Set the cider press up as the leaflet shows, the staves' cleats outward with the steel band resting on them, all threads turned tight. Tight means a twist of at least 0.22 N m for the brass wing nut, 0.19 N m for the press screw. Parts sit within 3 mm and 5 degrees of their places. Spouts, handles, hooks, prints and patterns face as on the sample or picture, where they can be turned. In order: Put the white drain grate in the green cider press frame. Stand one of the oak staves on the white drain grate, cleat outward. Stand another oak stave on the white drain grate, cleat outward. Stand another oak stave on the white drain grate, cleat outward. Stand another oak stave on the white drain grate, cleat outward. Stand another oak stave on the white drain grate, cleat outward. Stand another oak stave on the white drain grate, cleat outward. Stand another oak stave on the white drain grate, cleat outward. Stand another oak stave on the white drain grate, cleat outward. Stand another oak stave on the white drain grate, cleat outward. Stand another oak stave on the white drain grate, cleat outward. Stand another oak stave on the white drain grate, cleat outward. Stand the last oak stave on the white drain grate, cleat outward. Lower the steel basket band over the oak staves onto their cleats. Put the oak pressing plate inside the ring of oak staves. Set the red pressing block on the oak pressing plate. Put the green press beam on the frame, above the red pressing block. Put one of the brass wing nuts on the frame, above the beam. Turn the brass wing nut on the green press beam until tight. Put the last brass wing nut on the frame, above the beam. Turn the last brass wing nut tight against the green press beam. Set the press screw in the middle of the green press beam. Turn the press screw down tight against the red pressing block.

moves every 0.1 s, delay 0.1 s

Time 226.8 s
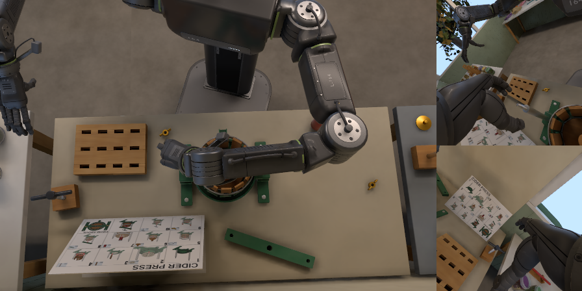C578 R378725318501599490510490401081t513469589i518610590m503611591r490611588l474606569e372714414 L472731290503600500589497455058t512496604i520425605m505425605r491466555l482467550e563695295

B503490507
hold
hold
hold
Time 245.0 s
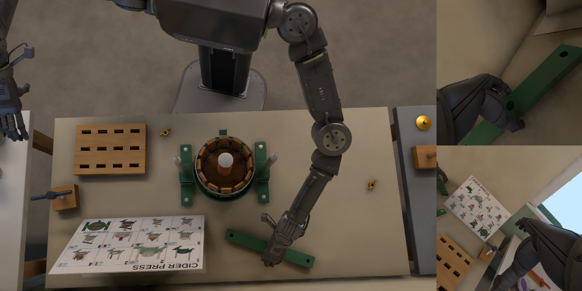C578 R377725317501599490511490401081t513469589i518610590m503611591r490611588l474606569e369714412 L540825228502600505537494593058t513496605i518426606m504425605r489425602l477424591e573743307

hold
hold
Lt501495500i500506500m500506500r500506500
Lt502482500i500515500m499512501r500514500
Lt503472500i501514501m499512501r498515499
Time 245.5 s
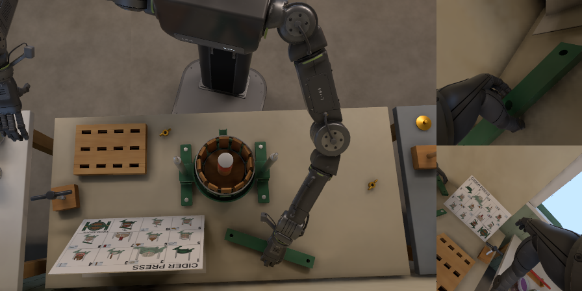C578 R377725317501599490511490401081t513469589i518610590m503611591r490611588l474606569e369714412 L540825228502600505537495593053t513494605i518428606m504428605r489428602l477424591e573743307

Lt504467495i501518497m500517495r499517497
Lt504464490i501518496m501517494r500516495
Lt503462488i501518496m501517494r501516495
Lm501516494r502516494
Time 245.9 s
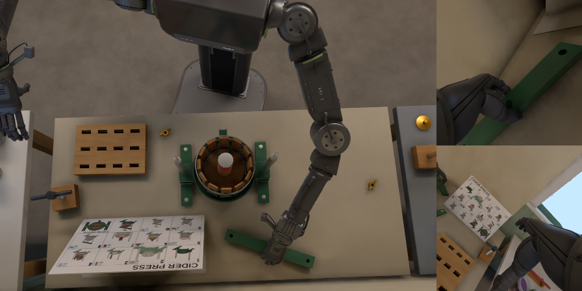C578 R377725317501599490511490401081t513469589i518610590m503611591r490611588l474606569e369713412 L540825228502600505538494592034t515484606i520437606m503438605r488440601l476424591e573743307

Li499516497m500516493r502516494l501500500
Lt501460487i499515497m500515494r502516494
Lm500514494r502516494
hold
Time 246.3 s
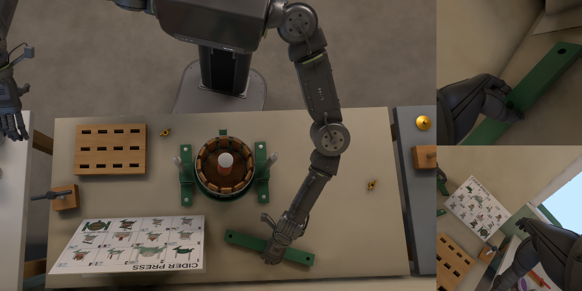C578 R377725317501599490511490401081t513469589i518610590m503611591r490611588l474606569e369714412 L540825228502600505538494592034t517486607i520438606m503440604r488443601l476424591e573743307

hold
L501489500
L501476501
L498462503
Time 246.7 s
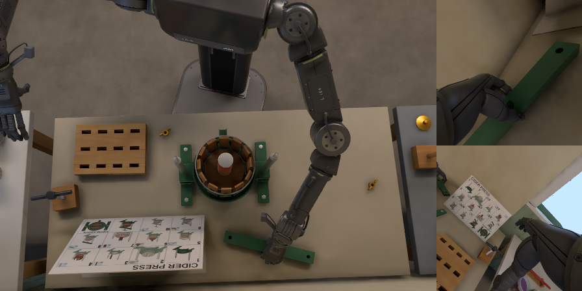C578 R377725316501599490511490401081t513469589i518610590m503611591r490611588l474606569e369714412 L540824229502600506538494592033t519486607i521438606m502441604r488445600l476424591e575742307

L495452509
L488440520
L483432529e538465508
L479427537500496500500
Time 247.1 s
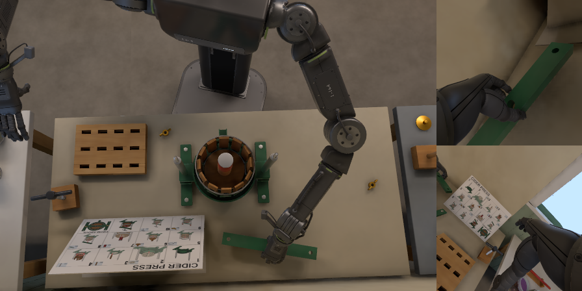C578 R377725316501599490511490401081t513469589i518610590m503611591r490611588l474606569e369714412 L538809232502600505537495593033t521486607i521438606m502442603r488446600l476424591e586733309

L477427542500491500500
L475427545500486501500
L474427546500483501500
L474427546501481500500
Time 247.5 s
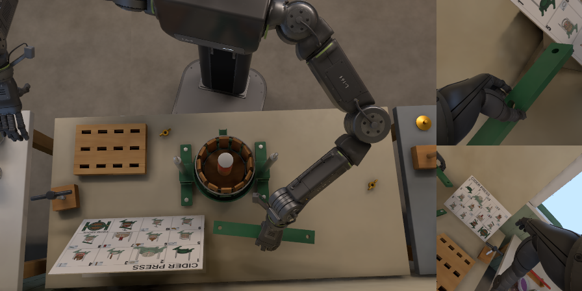C578 R377725317501599490511490401081t513469589i518610590m503611591r490611588l474606569e369714412 L530786245502600505528495596033t521486607i521438606m502442603r488446600l476424591e594725312

L473428547501481500500e497474492
L473429548501484500500e493462488
Re500500500 L472429548501488500500e489441485
L472431549e486423488
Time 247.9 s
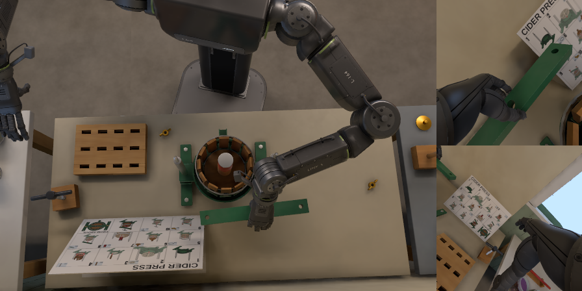C578 R377725316501599490511490401081t513469589i518610590m503611591r490611588l474606569e369713412 L521764259500600505508495600033t521486607i521438606m502442603r488446600l476424591e593714309

L473432550e482412494
L474434551501498499500e478410501
L475437551e475414508
L476445548e473425512
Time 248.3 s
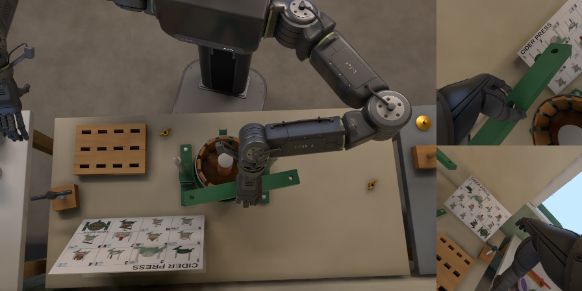C578 R377725316501599490511490401081t513469589i518610590m503611591r490611588l474606569e369714412 L512743275500600505504495600033t521486607i521438606m502442603r488446600l476424591e587687308

L477457544e473437514
L480474537e475451513
L484490530e476463510
L490507520e480474507
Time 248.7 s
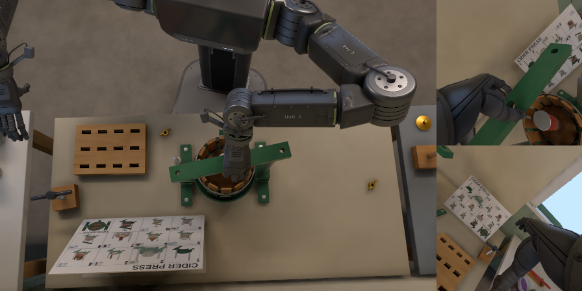C578 R377725317501599490511490401081t513469589i518610590m503611591r490611588l474606569e369714412 L504730288500600505503495600033t521486607i521438606m502442603r489446600l476424591e579670311

L495518512e483484503
L499517506e489490502
Le494495501
hold
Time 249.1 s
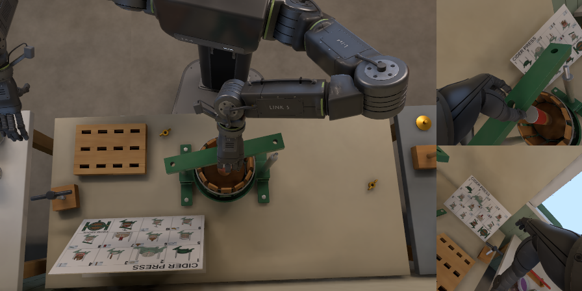C578 R377725316501599490511490401081t513469589i518610590m503611591r490611588l474606569e369714412 L502735292500600506503494600033t521486607i521438606m502442603r489446600l476424591e575666312

L501499501
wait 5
L501498502
hold
hold
L502498501500503501500e503498505
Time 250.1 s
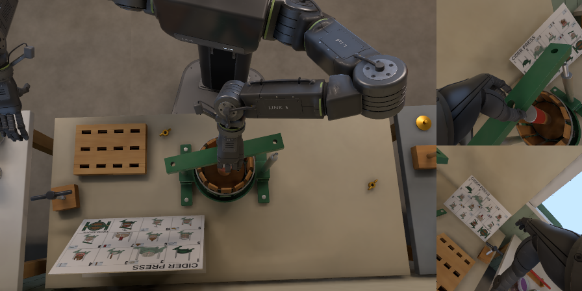C578 R377725317501599490511490401081t513469589i518610590m503611591r490611588l474606569e369714412 L502735292500600506503494600033t521486607i521438606m502442603r489446600l476424591e575666312

L503498500501507502500e510499507
L504498500501511503500
L505498500502514504500
L504498500501512503500
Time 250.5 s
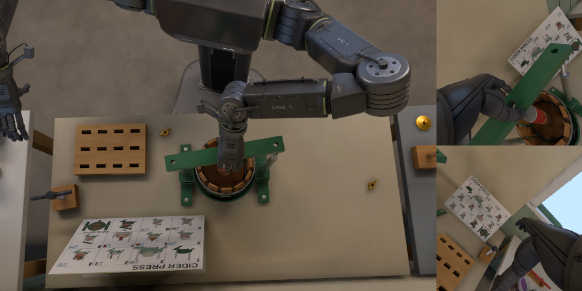C578 R377725317501599490511490401081t513469589i518610590m503611591r490611588l474606569e369714412 L502735292499600507511493599033t521485607i521438606m502442603r489446600l476424591e579667314

L503499501501508502500
hold
L501501501
L500503501
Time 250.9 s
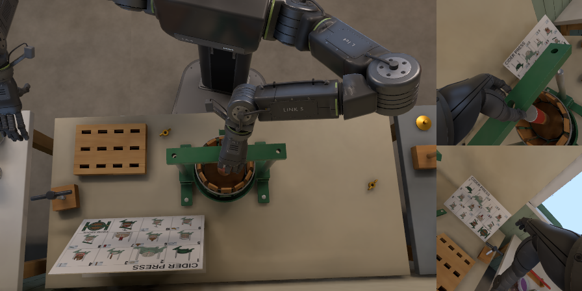C578 R377725317501599490511490401081t513469589i518610590m503611591r490611588l474606569e369714412 L503735291497600508520493598033t521485607i521438606m502442603r489446600l476424591e582669314

L501505501
L501505501
L501506502
L500506502
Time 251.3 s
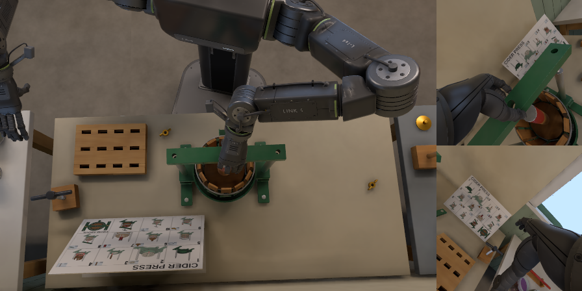C578 R377725316501599490511490401081t513469589i518610590m503611591r490611588l474606569e369714412 L503737291497600508521493598033t521485607i521438606m502442603r489446600l476424591e582669313

L500506502
L501506501
L501506501
L501506501e498500499
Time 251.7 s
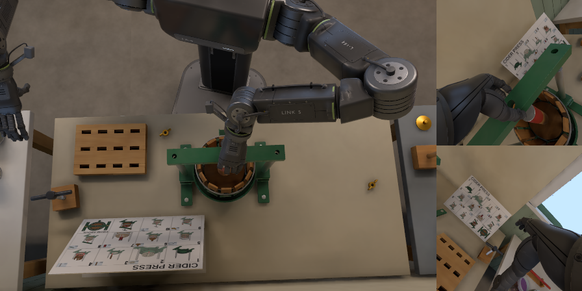C578 R377725317501599490511490401081t513469589i518610590m503611591r490611588l474606569e369714412 L503740292497600508521493598033t521486607i521438606m502442603r489446600l476424591e582671312

L501506501e498500499
L501506501e498500499
L501506501e498501499
L501506501
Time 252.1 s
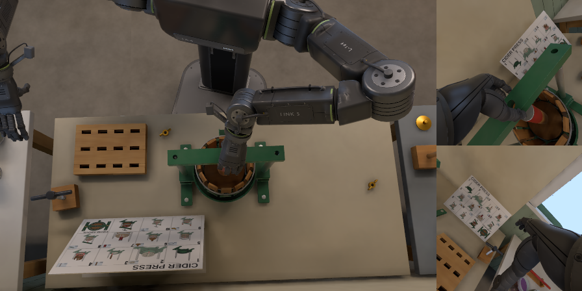C578 R377725317501599490511490401081t513469589i518610590m503611591r490611588l474606569e369714412 L503742291497600508520493598033t521485607i521438606m502442603r489446600l476424591e581671312

L501506502
L501506502
L500506502
L500506501
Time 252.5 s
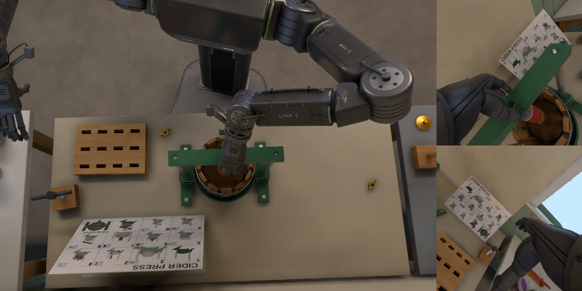C578 R377725317501599490511490401081t513469589i518610590m503611591r490611588l474606569e369714412 L503745292497600508520493598033t521486607i521438606m502442603r489446600l476424591e580672311

L500506501
L501506501
L501506501
L501506501
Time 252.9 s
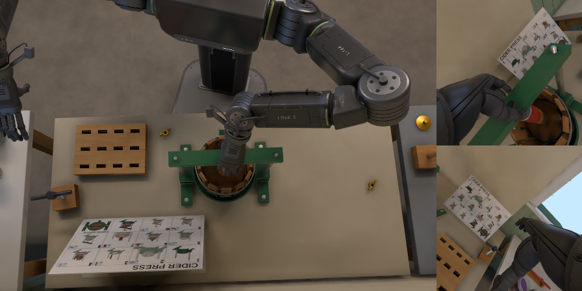C578 R377725317501599490511490401081t513469589i518610590m503611591r490611588l474606569e369714412 L503747291497600508521493598033t521486607i521438606m502442603r489446600l476424591e580673310

L501506501
L501505501
L501503502
hold
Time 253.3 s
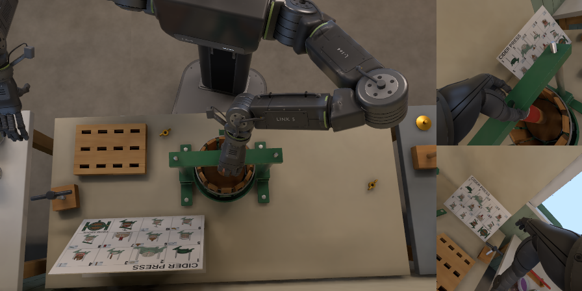C578 R377725317501599490511490401081t513469589i518610590m503611591r490611588l474606569e369714412 L503749291497600508521493598033t521485607i521438606m502442603r489446600l476424591e579674309

hold
L501499501
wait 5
L500501502t496473494i500510498m501508497r501508497
Lt499493500i500502500m500502500r500502499
Lt500501500i500499500m500499500r500499500
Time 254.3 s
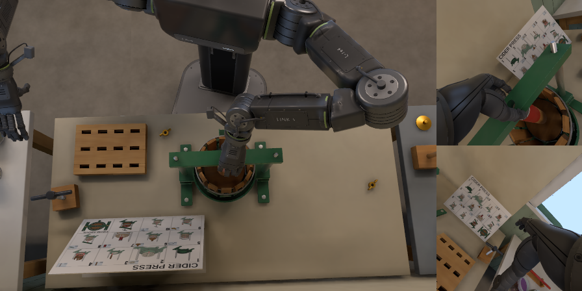C578 R377725317501599490511490401081t513469589i518610590m503611591r490611588l474606569e369714412 L503749291497600508520493598034t522486607i521437606m502442604r488446600l476424591e579674309

Lt500501500i500499500m500499500r500499500l500498499
Lt500501500i500498500m500498500r500498500l500497499
L501501501t500502500i500498500m500498500r500498500l500497499
Lt497506498i500494499m500492500r500492501l500495498
Lt494508498i498491499m500487501r500488502l500493496
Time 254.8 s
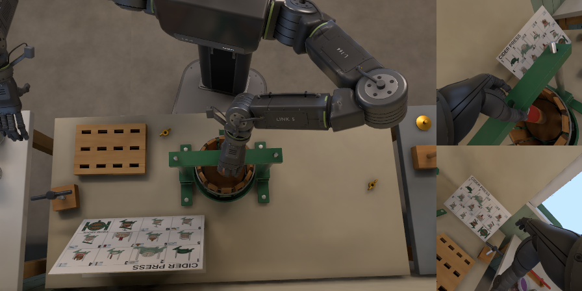C578 R377725317501599490511490401081t513469589i518610590m503611591r490611588l474606569e369714412 L503749292497600508521493598040t522489607i521434606m502439604r488443600l476421590e579674309

L501498501t493508498i498489499m501484501r500488502l500492496
L501492501t494504499i498494500m501490501r501489501
L501484501i499499499m501496500l501499500
L501477501t498499500i499502500m500501500
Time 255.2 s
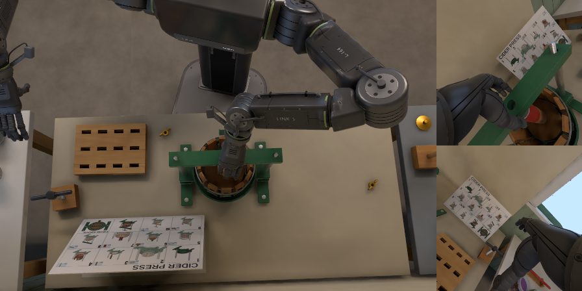C578 R377725317501599490511490401081t513469589i518610590m503611591r490611588l474606569e369714412 L503748292497600508521493598060t515496605i519424606m503423605r489429602l476413586e580673310

L500476501m500503500l501502501
L501483501l500502501
Lt499499500l500503501
L501497500l500503502
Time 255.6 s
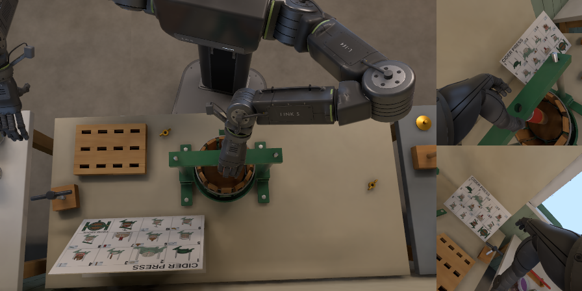C578 R377725317501599490511490401081t513469589i518610590m503611591r490611588l474606569e369714412 L503741292497600508521493598057t514496605i518426605m503426605r489426602l477415588e582671312

Ll500503502
Ll500504502
hold
Lt500501500i500499500
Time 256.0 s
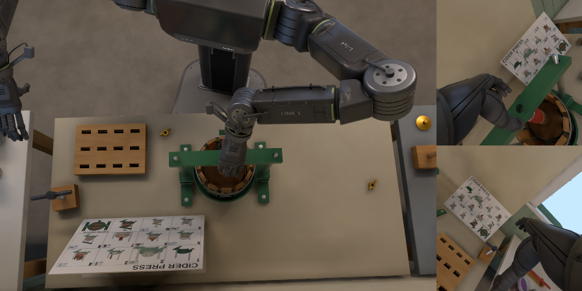C578 R377725317501599490511490401081t513469589i518610590m503611591r490611588l474606569e369714412 L503740292497600508520493598056t513495605i518426605m503426605r489426602l477420590e582671312

Lt500505500i501495500m501497500r500508498l500503501
Lt500510500i501489500m501491501r500524489l502521502
Lt500513498i502487499m502487500r502537470l505541488
Lt500511498i501492499m502487500r502531459l505541468
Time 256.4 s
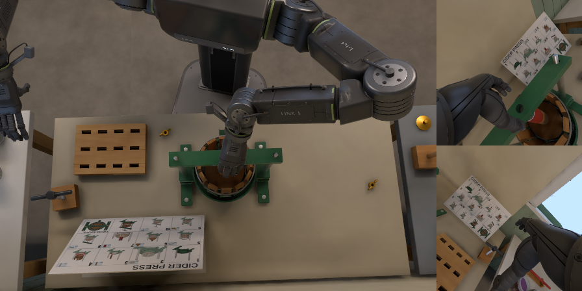C578 R377725317501599490511490401081t513469589i518610590m503611591r490611588l474606569e369714412 L503740291497600508520493598070t513502605i519418606m504421606r489443596l478435594e582671312

Li501495499l504523458
Ll501504472
Lm500499500l500499489
Lr500500498
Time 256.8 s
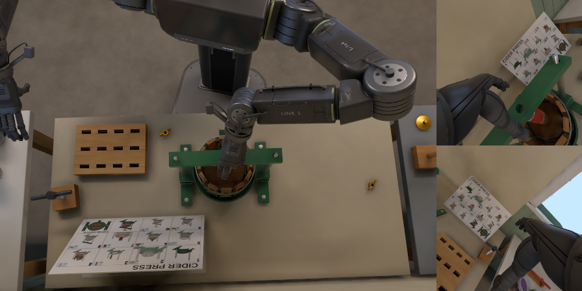C578 R377725317501599490511490401081t513469589i518610590m503611591r490611588l474606569e369714412 L503740292497600508520493598081t513510603i520411604m506410605r491467559l482468553e582671312

Lt500496501i500501500m500501500r500499497l500500497
L505498495t500488501i500507501m500507500
L510495485t500484501i500512501m500512500
L521490470t500486501i500514501m500511500e522506511
L532486455t500487500i500512500m500511500e530510515
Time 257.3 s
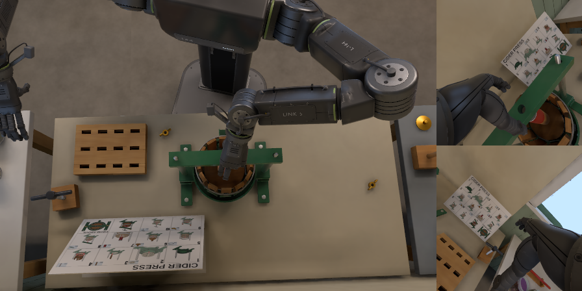C578 R377725317501599490511489401081t513469589i518610590m503611591r490611588l474606569e369714412 L505739289497600508521492598066t513498604i520420605m506419605r491466556l482467550e585672313

L544488444t500487500i500511500m500512500e537521516
L554492438499497500500t500488500i500511500m500512500e538530514
L563504440499489500500t500495500i500512500m500512500e534532513
L569516446498479499500t500497500i500505500m500505500e529529512
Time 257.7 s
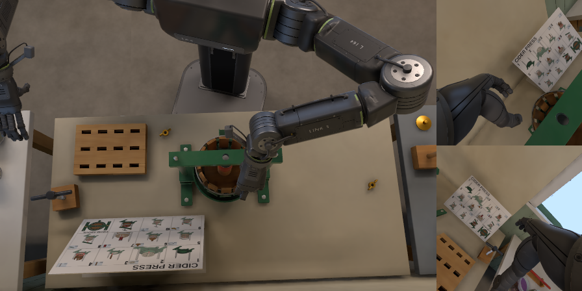C578 R377725317501599490511489401081t513469589i518610590m503611591r490611588l474606569e369714412 L519735271497600509519492598038t513484605i520434606m505433606r491466556l482467550e596680318

L572531457497472498500t500497500i500505500m500506500e524527511
L572544469497467498500t500495499i500503499m500503499r500500499e522532510
L570555481497466497500t500501500i500501500m500501500e520535509
L567563491497465497500t500496499i500503499m500503499e516533508
